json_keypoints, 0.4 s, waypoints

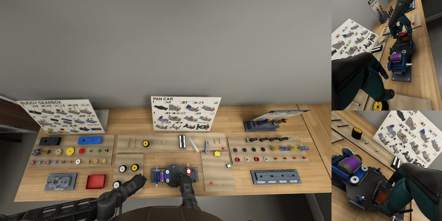R 79 -97 69, -2 -1 -100, 100 1 -2, 27, tips 15 17 125, 15 76 125, 7 44 74, -10 40 66. L 80 144 111, 0 1 -100, -58 81 1, 17, tips 15 -24 124, 15 -70 125, 6 -43 74, -10 -40 66. Base. Head 0 69. Camera 216 0 886, 36 0 -93, 0 -100 0
{"right": {"points": [81.1, -95.7, 188.5, 55.4, -97.1, 69.0, 102.7, -96.5, 68.2], "thumb": [14.9, 17.5, 124.5], "index": [14.7, 76.1, 125.5], "middle": [6.7, 43.6, 73.6], "ring": [-9.9, 40.4, 65.8]}, "left": {"points": [80.1, 143.8, 230.8, 69.1, 159.7, 110.9, 90.8, 129.2, 110.7], "thumb": [14.9, -24.0, 124.2], "index": [15.2, -69.7, 125.4], "middle": [6.2, -43.3, 73.9], "ring": [-9.8, -40.3, 65.8]}, "base": [0.0, 0.0, 0.000], "head": [-0.002, 1.201]}

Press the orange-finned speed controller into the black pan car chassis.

{"right": {"points": [103.8, -96.5, 186.6, 79.1, -97.7, 66.7, 126.8, -97.1, 66.4], "thumb": [15.2, 17.1, 124.6], "index": [14.8, 76.6, 125.4], "middle": [6.7, 43.6, 73.7], "ring": [-9.9, 40.4, 65.9]}, "left": {"points": [80.5, 143.7, 230.8, 69.4, 159.8, 111.0, 91.3, 129.3, 110.7], "thumb": [15.2, -24.2, 124.4], "index": [15.1, -69.1, 125.3], "middle": [6.1, -43.5, 74.1], "ring": [-9.9, -41.0, 65.0]}, "head": [-0.005, 1.201]}
